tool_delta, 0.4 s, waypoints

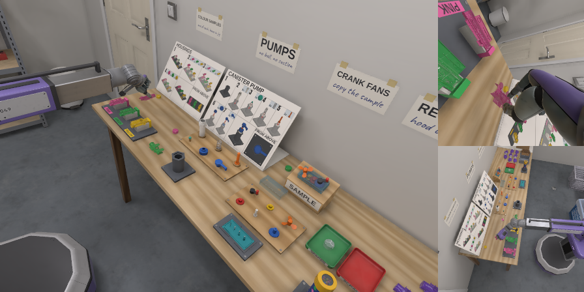R -297 650 1174, 49 82 30, -50 -1 86, 0, tips 15 35 122, 16 63 122, 6 32 74, -8 28 67, -17 31 59. Base. Camera 745, 6 63 78, 100 -10 0

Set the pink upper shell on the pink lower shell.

R580568440499501500500t501508498i501495499m500500501r500500499l501500501 B500500500
